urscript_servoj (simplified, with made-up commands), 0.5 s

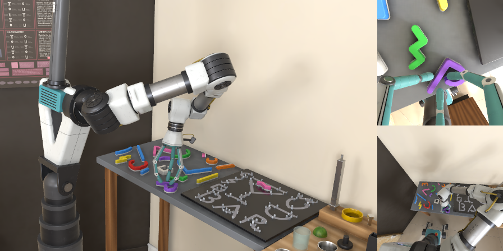R joints -50 140 35 118 -69 58 21, 376 -170 27, -19 -2 -98, -80 -58 17, 30, tips 0 -22 199, 19 11 199, -18 10 199. Torso joints 266. Base. Camera -766 -1399 833, 67 66 -32, 71 -70 5
servoj([-0.8773, 2.4514, 0.6162, 2.0656, -1.1983, 1.0146, 0.3676])
rq_move(211)
set_thumb([0.000, -0.022, 0.199])
set_index([0.019, 0.011, 0.199])
set_middle([-0.018, 0.010, 0.199])
set_torso([0.266])
set_base([0.000, 0.000, 0.0000])

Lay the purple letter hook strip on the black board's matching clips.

servoj([-0.8972, 2.4592, 0.6086, 2.0582, -1.2113, 0.9933, 0.3751])
rq_move(233)
set_thumb([0.000, -0.014, 0.199])
set_index([0.011, 0.006, 0.199])
set_middle([-0.011, 0.007, 0.199])
